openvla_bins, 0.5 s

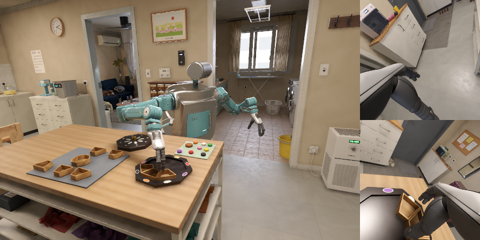R -84 183 848, 3 96 28, 19 27 -94, 77, tips 15 1 125, 21 93 126, 4 93 126. L 564 85 1492, -5 90 43, -48 -40 78, 96, tips 15 12 123, 21 -106 124, 4 -106 125. Base. Camera 1337, -4 -96 -28

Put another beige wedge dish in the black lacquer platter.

60 113 180 129 172 140 202 128 128 128 128 127 128 128 128 128 128 128 128 128 128 128 255 128 128 128 128 128 128 128 128 128 128 128 128
